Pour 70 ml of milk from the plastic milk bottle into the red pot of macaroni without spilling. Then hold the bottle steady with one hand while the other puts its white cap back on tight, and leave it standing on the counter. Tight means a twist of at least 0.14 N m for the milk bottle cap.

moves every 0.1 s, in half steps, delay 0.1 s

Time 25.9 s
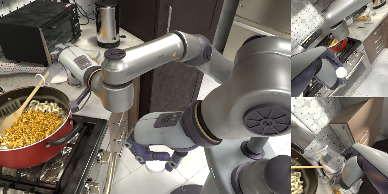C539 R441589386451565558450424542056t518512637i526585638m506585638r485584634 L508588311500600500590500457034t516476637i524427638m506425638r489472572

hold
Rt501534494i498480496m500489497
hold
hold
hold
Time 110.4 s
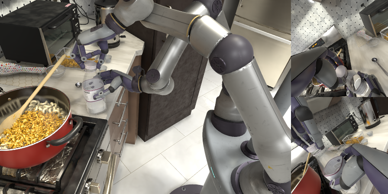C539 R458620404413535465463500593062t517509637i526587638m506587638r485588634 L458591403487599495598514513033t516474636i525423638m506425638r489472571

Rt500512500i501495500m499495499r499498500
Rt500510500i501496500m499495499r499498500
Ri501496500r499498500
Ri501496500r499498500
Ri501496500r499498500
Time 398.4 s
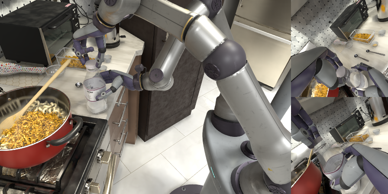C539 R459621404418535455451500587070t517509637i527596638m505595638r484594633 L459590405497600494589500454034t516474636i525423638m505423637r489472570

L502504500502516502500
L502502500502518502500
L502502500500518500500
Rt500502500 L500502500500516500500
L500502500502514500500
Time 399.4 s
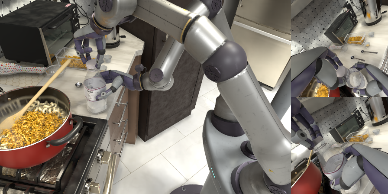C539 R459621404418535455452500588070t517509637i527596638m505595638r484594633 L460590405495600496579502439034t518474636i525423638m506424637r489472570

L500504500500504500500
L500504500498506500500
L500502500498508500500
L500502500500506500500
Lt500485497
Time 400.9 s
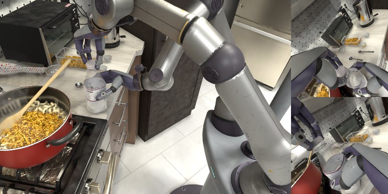C539 R459621404418535455452500588070t517509637i527596638m506595638r484594633 L459590405494600496572502431034t517474637i525423638m506424637r489472570

hold
Rt500502500 L500502500500502500500
L500502500500506500500
L500504500500506500500
L500504500502506500500
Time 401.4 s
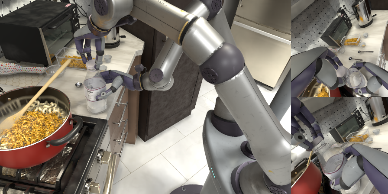C539 R459621404418535455452500588070t517509637i527596638m506595638r484594633 L460590405494600497570502429034t516474637i525423638m505424637r489472570

L500502500500506500500
hold
hold
Rt500501500
hold
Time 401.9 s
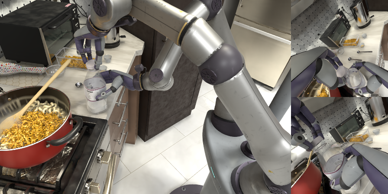C539 R459621404418535455452500588070t517509637i527596638m505595638r484594633 L460590405493600497568502427034t516474637i525423638m505424637r489472570

L500502500500502500500
L500504500502504500500
L500504498502506500500
L500502498500508500500
hold
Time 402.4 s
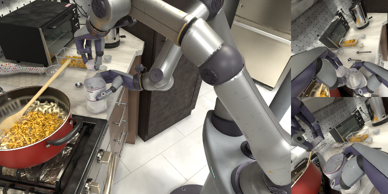C539 R459621404418535455452500588070t517509637i527596638m505595638r484594633 L460590405493600498565503424034t516474637i525423638m505424637r489472570

Rt500502500
hold
hold
L500502500498498500500
L500502500496492502500
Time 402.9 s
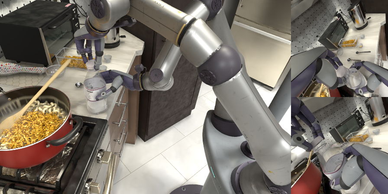C539 R459621404418535455452500588070t517509637i527596638m505595638r484594633 L460590405493600498565503424034t516474637i525423638m505424637r489472570

L500502502496488502500
L500502502496488502500
L500504502496488504500
L502502502496490504500
L502502502496494502500
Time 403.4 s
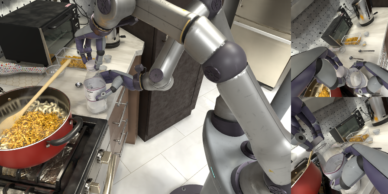C539 R459621404418535455451500587070t517509637i527596638m505595638r484594633 L460590405491599494573502431034t515474637i525424638m505423637r489472570

Rt500501500 Lt503484497
hold
hold
Lt502492499i500504499m500504499
L498500498t499500500i500501500m500499500
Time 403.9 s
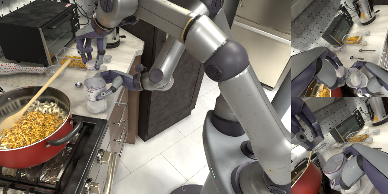C539 R459621404418535454451500587070t517509637i527596638m506595638r484594633 L460590405491599493573502432034t515474637i525424638m506423638r489472570

Lt500501500i500499500
L500500500t500501500i500498500m500498500
Rt500502500 L500498500t501502500i500498500m500498500
L500496500502500500500t500502500i500497500m500497500
L498490498504504496500t501505500i500495500m500496500r500499507
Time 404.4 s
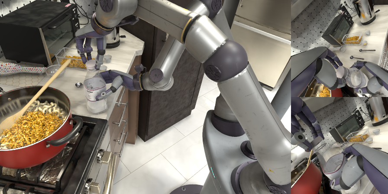C539 R458621404418535455452500587070t517509637i527596638m505595638r484594633 L460590405491599493573502432040t514477637i525421638m506420638r489472570

L498484498508506492500t501504500r500499510
L498486498507508490500t502502500r500499510
L498486498506506492500i500499500r500498510
L498488500506506492500t501500500r500498508
Rt500501500 L504492498504504494500
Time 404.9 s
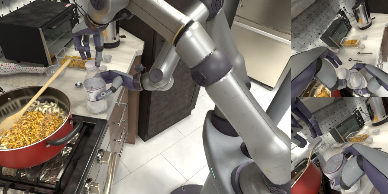C539 R459621404418535455452500588070t517509637i527596638m505595638r484594633 L459586405498600499569501428047t516481637i525417638m506417638r489470586

L504502498502502496500
hold
hold
Lr500500501
Rt500502500
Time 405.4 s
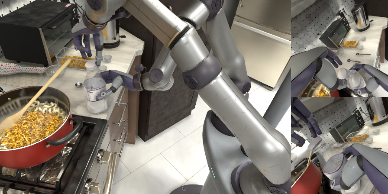C539 R458621404418535455452500587070t517509637i527596638m505595638r484594633 L460586405500600500568500427048t516481637i525417638m505417638r489470588

hold
L500498500500494500500t500495500i500505500m500505500
L500496502500484500500
L500496504500474500500t500495500i500504500m500505500
L498494504500470498500t500496500i500504500m500505500
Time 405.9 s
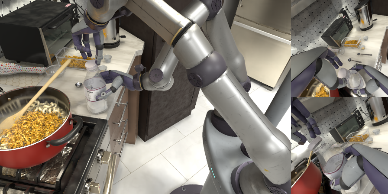C539 R459621404418535455452500587070t517509637i527596638m506595638r484594633 L460585405500600500576500435038t516476637i525421638m505422638r489470588

L496494504502470498500t500496500i500504500m500505500
L498496504502472500500t500496500i500504500m500505500
L500498500500472500500t500495500i500504500m500505500
L500500502500470498500t500495500i500504500m500505500
L500500500500470498500t500495500i500504500m500505500
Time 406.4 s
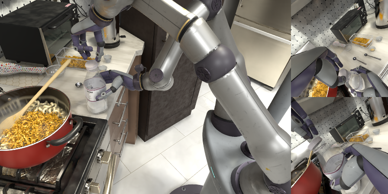C539 R458621404418535455452500587070t517509637i527596638m505595638r484594633 L460585406502600502591499459024t517469637i524428638m506430638r489470588

L500500500500470498500t500495500i500504500m500505500
L498500500500470498500t500495500i500504500m500505500
L500500502500472498500t500495500i500504500m500505500
L500500500498478498500t500495500i500504500m500505500
L500500500498488500500t500495500i500504500m500505500
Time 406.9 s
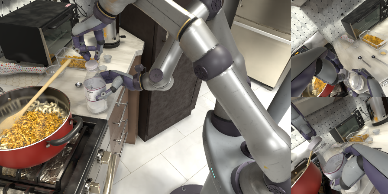C539 R459621404418535455452500587070t517509637i527596638m506595638r484594633 L460584406503600502599497484010t517462637i524434638m506438638r489470588

Lt500495500i500504500m500505500
L502498498500500500500t500495500i500505500m500505500
Lt500495500i500505500
Lt500495500i500505500
Lt500499500i500502500
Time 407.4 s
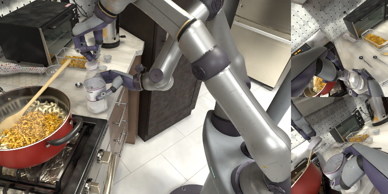C539 R458621404418535455452500587070t517509637i527596638m505595638r484594633 L460585406503600502599497486000t517455637i523441638m505444638r489470588

Lt500494498i500502499m500503499r500500499
Lt500490496i500505498m500505497r500501496
Lt501487496i500506498m500506497r500502495
Lt500496499i500502499m500501499r500501495
Lt500497499r500501495
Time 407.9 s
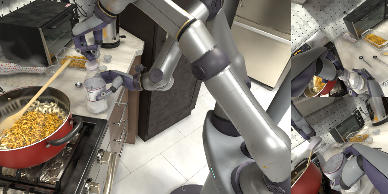C539 R458621404418535455452500587070t517509637i527596638m506595638r484594633 L460585406503600502599497486000t517453637i523441638m506445637r489471583

Lr500501495
Lr500500496
L500502500
L502506500502500498500
L502506500502500496500
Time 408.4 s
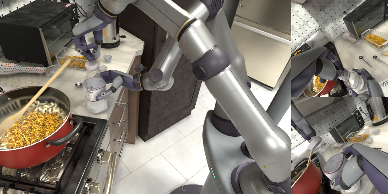C539 R458621404418535455452500587070t517509637i527596638m505595638r484594633 L460585406504600503599496486000t517453637i523441637m505445637r489471578

L500506500
L500506502
L502502500
L500504502
L500502500
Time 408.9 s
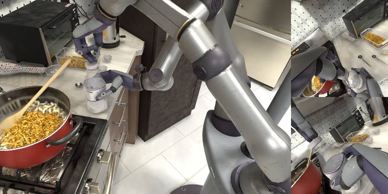C539 R459621404418535455452500587070t517509637i527596638m506595638r484594633 L460586406505600503599495486000t517453637i523441637m505445637r489471578

L500504500
Lt500495498i500503499m500502499r500500501
L500504500t501489496i499506498m500505498r500500499
L500500500t501484494i499508497m500507496r500500497
Lr500501495
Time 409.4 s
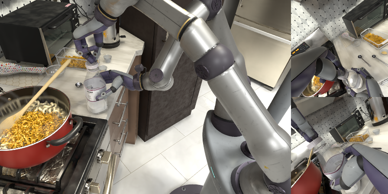C539 R459621404418535455452500587070t517509637i527596638m506595638r484594633 L460587406505600503599495486000t517452636i523441637m506446637r489471577

Lm500506497r500500495
Lr500500496
Lr500500497
hold
L500504500
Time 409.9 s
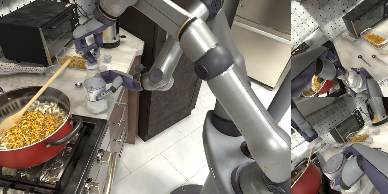C539 R458621404418535455452500587070t517509637i527596638m505595638r484594633 L460587406505600503599495486000t517451636i523441637m505446637r489472571

L500508500502500500500
L500514500502504498500
L500516500502510496500
L500516502500504496500
L498516504498488496500
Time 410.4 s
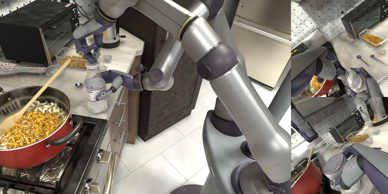C539 R459621404418535455452500587070t516509637i527596638m506595638r484594633 L460587406506600505598495483000t517451636i523441637m505446637r489472571

L500514504
L500512502500508498500
L500512502500514500500
L498510502498502498500
L500510502498494498500
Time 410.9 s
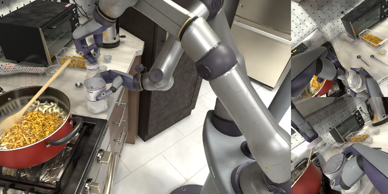C539 R459621404418535455452500587070t516509637i527596638m505595638r484594633 L460587406506600504598495483000t517451636i523442637m505447637r489472571

L500510502
hold
hold
hold
L500508502
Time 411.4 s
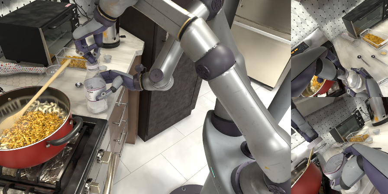C539 R459621404418535455452500587070t516509637i527596638m505595638r484594633 L461587406506600504599495485000t517451636i523442637m506446637r489472571

L500506502
L500504502
hold
L500504504
hold
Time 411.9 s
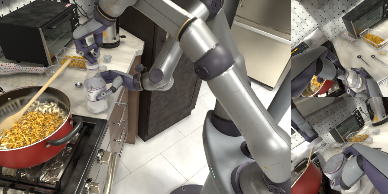C539 R459621404418535455452500587070t516509637i527596638m505595638r484594633 L461587406506600504599494485000t517451636i523441637m506446637r489472571

L500504504
L500504504
L502504506
L502504506
hold
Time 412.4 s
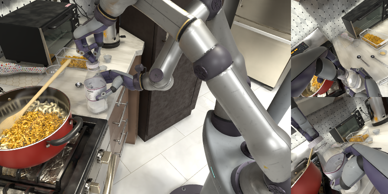C539 R459621404418535455452500588070t516509637i527596638m506595638r484594633 L461587407506600504599494485000t517451636i523441637m505447637r489472571

hold
hold
hold
hold
hold
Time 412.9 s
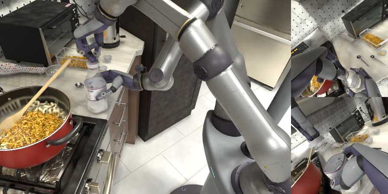C539 R459621404418535455452500588070t516509637i527596638m505595638r484594633 L461587407506600504599494485000t517451636i523441637m506447637r489472571

L500502502
hold
hold
hold
hold
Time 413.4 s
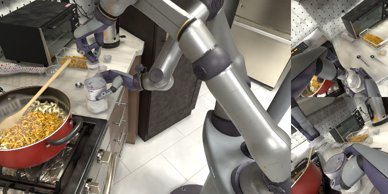C539 R459621404418535455452500587070t516509637i527596638m505595638r484594633 L461587407506600504599494485000t517451636i523441637m506446637r489472571

L498502500
hold
hold
hold
L502502502
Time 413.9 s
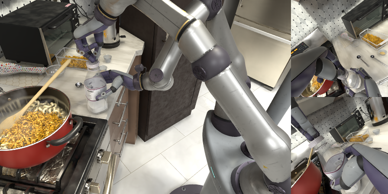C539 R459621404418535455452500587070t516509637i527596638m505595638r484594633 L461587407506600504599494485000t517451636i523441637m506446637r489472571

hold
L502500502
L502500502
hold
L502500502
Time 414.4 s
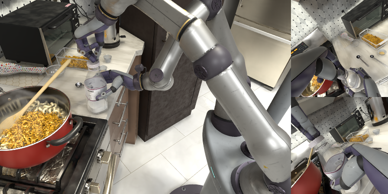C539 R459621404418535455452500587070t516509637i527596638m505595638r484594633 L461587407507600504599494485000t517451636i523441637m506446637r489472571

hold
hold
hold
hold
hold
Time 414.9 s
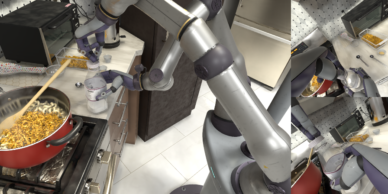C539 R459621404418535455452500587070t516509637i527596638m506595638r484594633 L462587407507600504599494485000t517451636i523441637m506446637r489472571

L500496500
L500494500
L500492500498502504500
L502492500496504506500
L502492500498504506500
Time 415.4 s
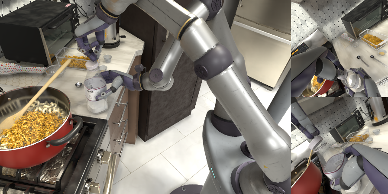C539 R458621404418535455452500587070t516509637i527596638m505595638r484594633 L462585407504600503599496484000t517451636i523441637m505446637r489472571

hold
hold
hold
L496500496498506502500t501487495m500505497
L492502494496512504500t500497498i500499500m500496500r500500504
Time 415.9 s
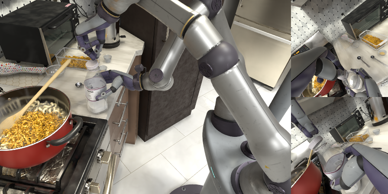C539 R458621404418535455452500587070t516509637i527596638m505595638r484594633 L461585407502600502598498481000t517451636i523441637m506446637r489472571

L489502491496514504500t500517501i501489501m500480502r500499510
L489502491498510502500t499531501i502476502m500475502r500499510
Li502483500m500476501r500498510
L498500500500502500500i501485499m500486499r500498509
L500500500
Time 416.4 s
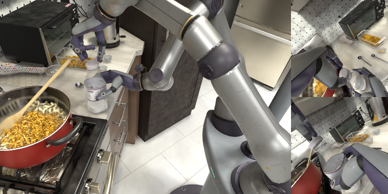C539 R458621404418535455452500587070t516509637i527596638m505595638r484594633 L459585405500600500596500474046t516481637i525419638m505417638r489470585

Lt501501500i500496500
hold
hold
hold
L498504498502504498500
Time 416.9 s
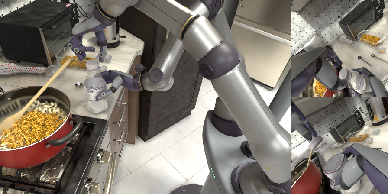C539 R458621404418535455452500587070t516509637i527596638m506595638r484594633 L459585405500600500596500474050t517482637i526415638m506415638r489469588

L494508494506508496500
L494514494508508494500
L496514496509508489500
L496514498511506489500
L496514498509504489500
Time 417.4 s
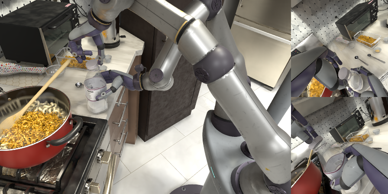C539 R458621404418535455452500587070t516509637i527596638m505595638r484594633 L458588405508599507594495467050t517482637i526415638m506415638r489469588

L498508498507502490500
L498508500508502492500
hold
hold
hold
